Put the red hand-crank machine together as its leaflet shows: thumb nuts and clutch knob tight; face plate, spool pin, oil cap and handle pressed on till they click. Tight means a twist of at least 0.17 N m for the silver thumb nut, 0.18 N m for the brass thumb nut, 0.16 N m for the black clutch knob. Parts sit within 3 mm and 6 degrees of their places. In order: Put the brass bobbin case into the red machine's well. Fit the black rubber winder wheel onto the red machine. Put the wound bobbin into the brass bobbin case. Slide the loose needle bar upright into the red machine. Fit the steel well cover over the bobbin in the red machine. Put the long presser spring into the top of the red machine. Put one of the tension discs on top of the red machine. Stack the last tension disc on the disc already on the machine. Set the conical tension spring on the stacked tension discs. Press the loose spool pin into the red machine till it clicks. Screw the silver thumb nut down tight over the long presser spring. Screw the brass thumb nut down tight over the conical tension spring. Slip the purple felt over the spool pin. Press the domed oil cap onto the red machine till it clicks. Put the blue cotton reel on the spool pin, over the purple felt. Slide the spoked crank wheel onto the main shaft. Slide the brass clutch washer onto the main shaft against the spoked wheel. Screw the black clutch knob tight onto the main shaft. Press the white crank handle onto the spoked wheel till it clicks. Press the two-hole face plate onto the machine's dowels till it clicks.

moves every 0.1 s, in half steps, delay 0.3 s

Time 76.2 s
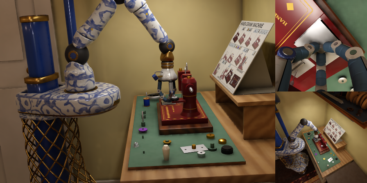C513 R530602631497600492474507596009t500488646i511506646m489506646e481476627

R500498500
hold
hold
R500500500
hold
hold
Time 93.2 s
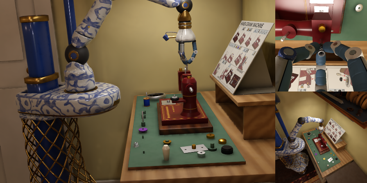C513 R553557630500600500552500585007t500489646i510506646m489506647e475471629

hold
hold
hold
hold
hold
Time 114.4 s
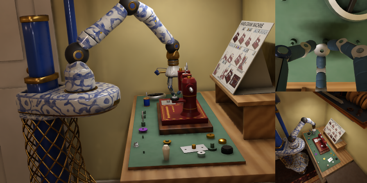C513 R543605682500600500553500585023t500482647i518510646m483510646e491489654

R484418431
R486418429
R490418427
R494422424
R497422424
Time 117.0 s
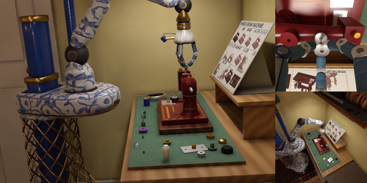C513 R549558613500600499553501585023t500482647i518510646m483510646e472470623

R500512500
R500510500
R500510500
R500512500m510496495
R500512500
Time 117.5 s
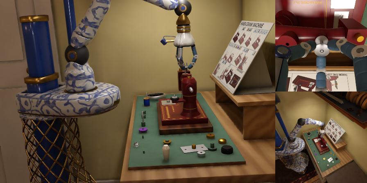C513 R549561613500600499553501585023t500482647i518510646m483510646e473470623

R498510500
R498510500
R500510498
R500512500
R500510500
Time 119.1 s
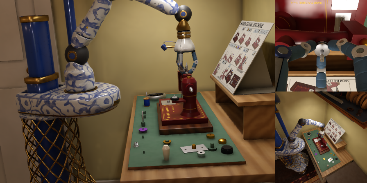C513 R549567613499600499553501585023t500482646i518511646m483510646e475472622

Rt500498500i502501500m499501500
Rt500498500i502501500m498501500
Rt500496500i503502500m497502500
Rt500495500i502501500
Ri501500500
hold
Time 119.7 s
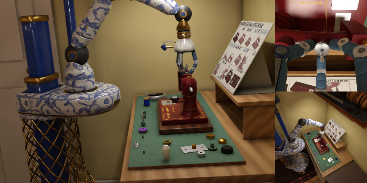C513 R549567613499600499553501585028t500479647i520512646m481511647e475472622

hold
hold
R498478500
R495458495
R477452469
R459462439
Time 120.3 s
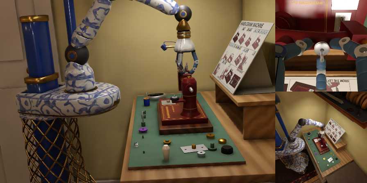C513 R549567613499600499553501585035t500474647i522513647m478513647e475472622

R445482421
R440504415
R440516413
R439520412
R440524413
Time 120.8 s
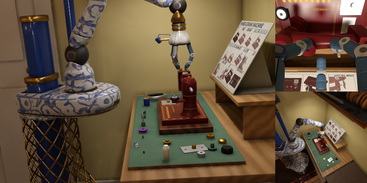C513 R541558602500600500553500585035t500474647i522513647m478513647e466467620

R440528415
R440532415
R442534417
R442538417
R444542419
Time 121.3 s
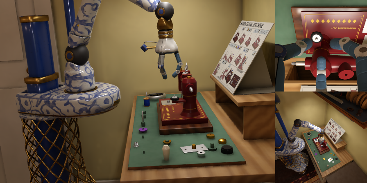C513 R525563579500600500553500585035t500474647i522513647m478513647e460465613

R445548423
R445550425
R445554423e508522456
R447556425
R449558426
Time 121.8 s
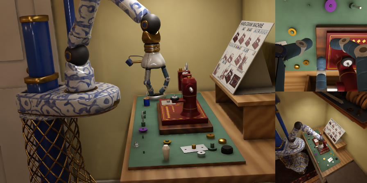C513 R510574557499600500553500585035t500474647i522513647m478513647e459468603

R450560428
R455568438
R465576450
R480570472
R495556491
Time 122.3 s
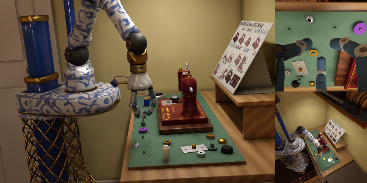C513 R495590537499600501553500585035t500474647i522513647m478513647e460476590

R500532502
hold
hold
hold
R500510502t500504500i498498500m503498500
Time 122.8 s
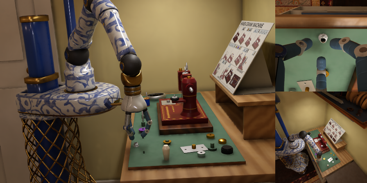C513 R490606531499600500553500585035t500474647i522513647m478513647e461485580

R497522505t500503499i497498499m504498499
R497530505t500506498i493496498m508495497
R497530505t500501500i499500500m502499500
R498528502i500500501m499500501
R500524500
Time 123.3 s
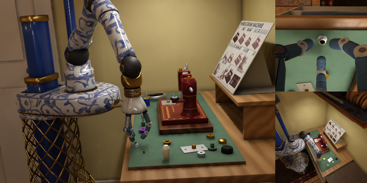C513 R490608531499600500553500585030t500477647i520512646m480512647e462485579

R500514500
hold
Rm499501500
hold
Rt500503500i498499500m502499500
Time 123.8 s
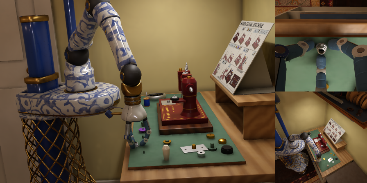C513 R490614532499600500553500585027t500478647i519511646m482510647e463489577

R500500500t500505500i496498500m504498500
Rt500505500
Rt500505500i496497500m504498500
Rt500505500i495497500m504498500
Rt500505500i495497500m504498500
Rt500505500i494497499m504497500
Rt500505500i493496499m505497500
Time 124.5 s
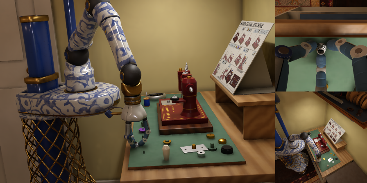C513 R490614532499600500553500585019t500483647i517510647m485509647e463489577

Rt500501499i496498498m501499499
Rt500504497i492495496m505497496
Rt500506496i490494494m508495495
hold
Ri491495496m507496497
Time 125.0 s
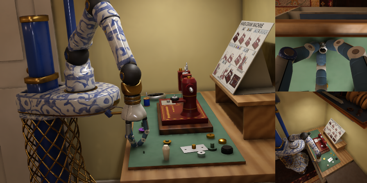C513 R490614532499600500553500585013t500488647i515509648m488507647e463489577

hold
hold
R505484505
R512464516
R528444539
R540434557
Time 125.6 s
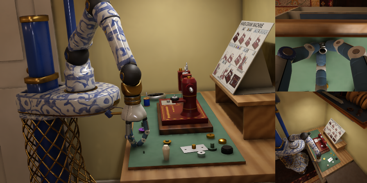C513 R490614532499600500553500585011t500488646i514508647m489506647e463489577

R548428570
R553428573
R553428573
R553430573
R553432575
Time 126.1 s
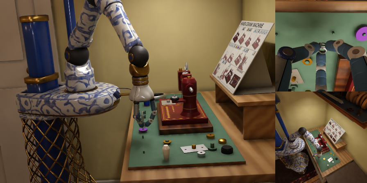C513 R499598545500600499553501585011t500488646i514508647m489506647e463478589

R555432577
R555434577
R555436577
R555438579t500505498i492495496m508496496
R558442581
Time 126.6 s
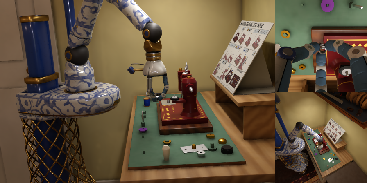C513 R514579565500600499553501585011t500488646i514508647m489506647e462469605

R558446581
R560450583
R560456587
R563460588502498500500e524506529
R563462588e528510528
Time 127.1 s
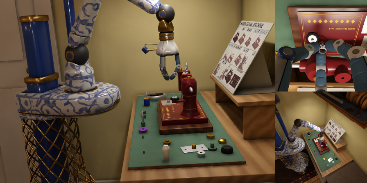C513 R529564586499600499553501585011t500488647i514508647m489506647e462465615

R560470585502500500500e532514524
R548488568
R535504550
R518506526
hold
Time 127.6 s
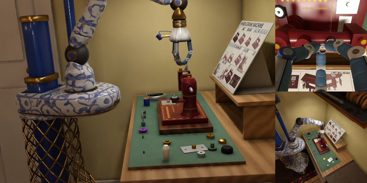C513 R545554609499600499552501585011t500488647i514508647m489506647e468467623

hold
hold
hold
R501504496
R503506494
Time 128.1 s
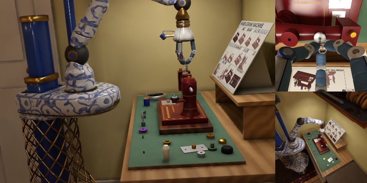C513 R548555614499600500552500585011t500488647i514508647m489506647e471469624

R503508494i493495497
R503508494
R501508496
R500508500
R498510500
R498512500
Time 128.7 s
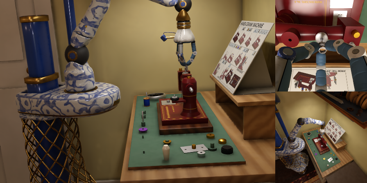C513 R549556613499600500552500585011t500488647i515508647m489506647e472470624

R500512500
R500510500
R500510500
R500510500
R500510500
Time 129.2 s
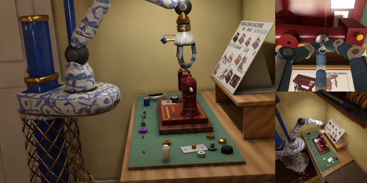C513 R549560612499600500552500585011t500488647i515508648m489506647e473470624

R500510500
R500510500
R500510500
hold
hold
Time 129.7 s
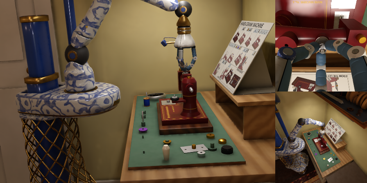C513 R549562612499600500552500585011t500488647i515508648m489506647e474471623

hold
Rt500503499i496498498m504498498
Rt500501500i499500500m501500500
Rt500499500i501500500m499501500
Rt500498500i501501500m498501500
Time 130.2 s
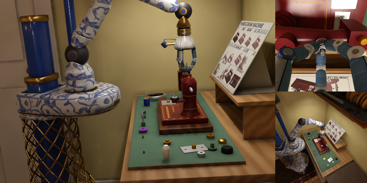C513 R549564612499600500552500585011t500488647i515508648m489506647e474471623

Rt500498499i502501499
Rt500497500i503501500m498501500
Rt500495500i503502500m496502500
Ri500501500m496502500
Ri499500499
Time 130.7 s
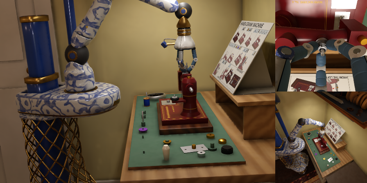C513 R549564612500600500552500585016t500486647i517509647m487507647e474471623

hold
hold
hold
R498478498
R491458495
R465456481
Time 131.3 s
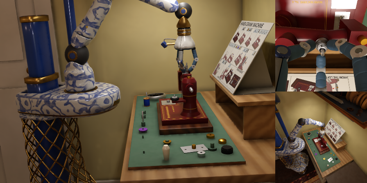C513 R549564612499600500552500585023t500481647i517510647m483509647e474471623

R435470465
R415492453
R408516450
R413538452
R417550453498500502500
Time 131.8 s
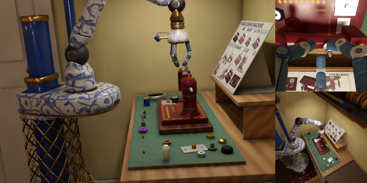C513 R540556607500600500552500585023t500481647i517510647m483509647e466466623

R421560454
R425566458
R430572461
R432576463
R436578464
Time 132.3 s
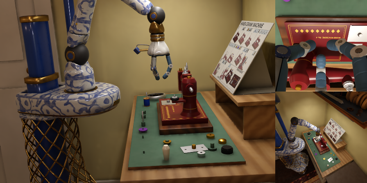C513 R517568595500600500552500585023t500481647i517510647m483509647e454461622

R441578468
R456568476
R472554486
R487530494
hold
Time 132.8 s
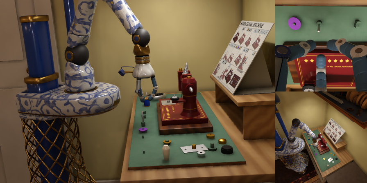C513 R500589586499600500552500585023t500481647i517510647m483509647e456463615

hold
hold
R500516502t500502500i498499500m502499500
R499532504t500504498i496497498m505498498
R501540504t500502500i498499500m502499500
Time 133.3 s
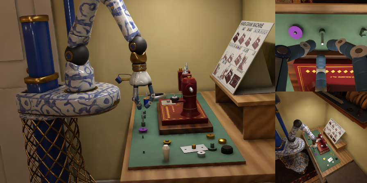C513 R498594584499600500552501585023t500481647i517510647m483509647e459465612

R500534502
R500520500
R498506500
hold
R500500500
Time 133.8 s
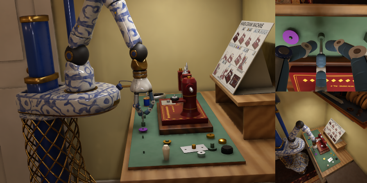C513 R498602585499600500552501585018t500483647i515509647m485508647e464468609

Rt500503500i497499500m503498500
Rt500505500i496497500m505497500
Rt500505500i496497500
Rt500505500i495497500m505497500
Rt500505500i495497500m505497500
Rt500505500i495497500m505497500
